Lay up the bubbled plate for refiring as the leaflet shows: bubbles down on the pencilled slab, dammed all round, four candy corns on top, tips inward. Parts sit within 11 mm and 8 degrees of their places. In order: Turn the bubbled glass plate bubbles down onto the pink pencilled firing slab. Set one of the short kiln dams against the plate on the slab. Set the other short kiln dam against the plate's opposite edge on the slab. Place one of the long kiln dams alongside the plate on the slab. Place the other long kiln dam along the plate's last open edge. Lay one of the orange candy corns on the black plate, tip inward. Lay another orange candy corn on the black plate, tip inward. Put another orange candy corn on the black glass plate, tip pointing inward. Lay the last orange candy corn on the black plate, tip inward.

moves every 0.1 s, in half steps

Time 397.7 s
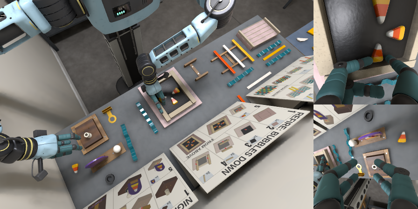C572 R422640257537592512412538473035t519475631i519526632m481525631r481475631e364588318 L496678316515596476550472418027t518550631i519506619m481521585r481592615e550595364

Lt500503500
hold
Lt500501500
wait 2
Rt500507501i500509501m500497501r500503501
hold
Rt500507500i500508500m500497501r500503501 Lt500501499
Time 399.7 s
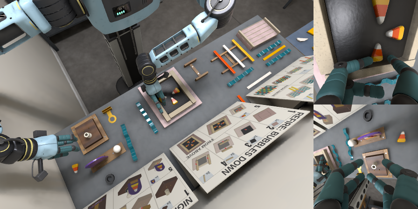C572 R421641256535593513411537473039t519488632i519543631m481510631r481490631e364587317 L496676316514596476550472418031t518553631i519506619m481521585r481592615e550595364

R470546468514496531500e551476445 L508426507503500501500
R463560458516494541500e574474429 L520406512
R459566451519494546500e591478420 L543402523506500504500
R459566451519494546500 L568408537509500504500
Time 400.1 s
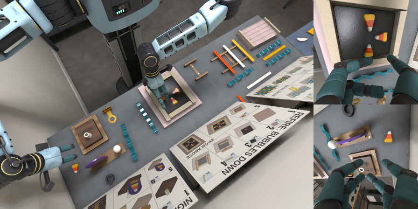C572 R415651249515596523406521473039t519488632i519543631m481510631r481490631e374584307 L500662318513597478551474418031t518553631i519506619m481521585r481592615e554587366

R462558456517494543500 L593426549513500507500
R468550463515494537500 L606446558515500508500
R473540473511496530500 L615462563515500508500
R481530480507496523500 L619472565516500510500
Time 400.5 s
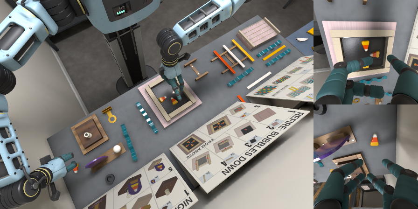C572 R409659243495594533404505472039t519488632i519543631m481510631r481490631e389585297 L516654327509598485552482416031t518553631i519506619m481521585r481592615e569582378

R488518490 L621476566518500509500
L619480565518500509500e561486606
L613482564515500508500e551490604
L603482557514500506500
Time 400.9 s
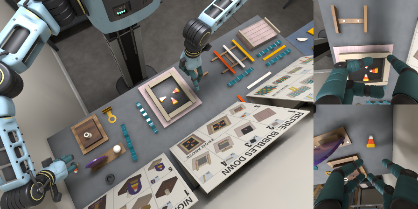C572 R408661242491594534404501471039t519488632i519543631m481510631r481490631e394586295 L535650337504600493552492415031t518553631i519506619m481521585r481592615e580580396

R499498503498500501500 L589484551513500507500
L575488542512500505500
L559492533509500504500
L544494525
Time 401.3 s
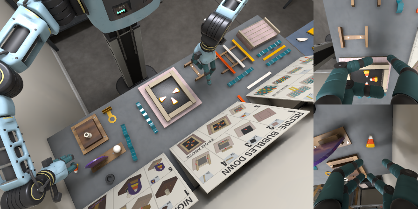C572 R408661242490594533404501471039t519488632i519543631m481510631r481490631e394586295 L546649343500600498552498415031t518553631i519506619m481521585r481592615e584580408

L527496518504500500500
hold
hold
hold
hold
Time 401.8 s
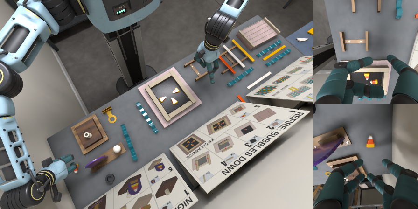C572 R408661242490594533404500471039t519488632i519543631m481510631r481490631e394586295 L549648344500600500552500415031t518553631i519506619m481521585r481592615e585580411

R502514504
R501532502498498501500
R499552503
R499564503
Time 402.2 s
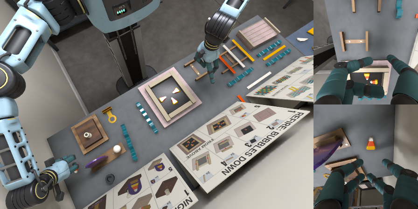C572 R408665242490594533404500470039t519488632i519543631m481510631r481490631e396588294 L549648344500600500552500415031t518553631i519506619m481521585r481592615e585580410

R499566503
R500560504
R500546504
R500532504
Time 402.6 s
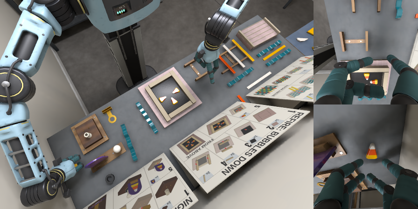C572 R408675242490594533405500470039t519488632i519543631m481510631r481490631e400593294 L549648344500600500552500415031t518553631i519506619m481521585r481592615e585580410

R499518503
hold
hold
Rt500500499
